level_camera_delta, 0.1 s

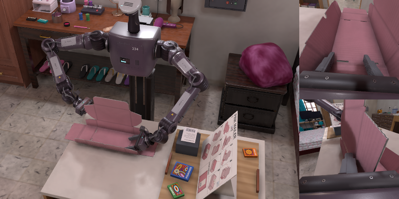R -284 1337 1513, 87 19 -46, -46 0 -89, 0. L -106 1433 1369, -84 50 23, 27 0 96, 73. Base. Camera 1450, 1 63 78, 100 -1 0

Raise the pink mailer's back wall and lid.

R492523480502491504501 L504521503499499495500 B500500500
